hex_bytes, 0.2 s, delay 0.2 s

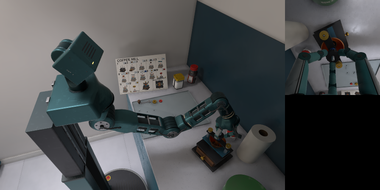R 385 787 517, -2 100 0, -93 -2 37, 34, tips 0 -24 152, 22 13 152, -22 13 152. Base. Camera 991, -3 68 73, 100 4 0

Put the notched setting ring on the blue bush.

800800825800800800DFB800800800800800800800800800800800800
